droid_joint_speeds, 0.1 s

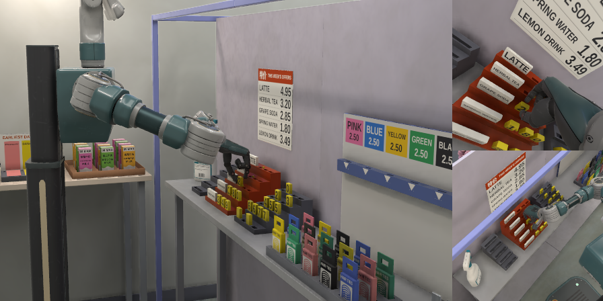R joints 68 25 -87 116 23 -83 80, 509 70 103, 17 4 -98, 97 19 17, 9, tips 15 30 124, 15 65 125, 7 43 69, -10 40 63, -22 39 57. Torso joints 624. Base. Camera 218 -1996 519, 12 98 -16, 99 -12 0

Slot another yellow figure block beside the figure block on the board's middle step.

[0.26, 0.27, 0.08, 0.16, 0.44, 0.39, -0.69, 0.91, 0.000, 0.000, 0.000, 0.000, 0.000, 0.000, 0.000, 0.000, 0.000, 0.000, 0.000, 0.000, 0.000, 0.000, 0.000, 0.000, 0.000, 0.000, 0.00]
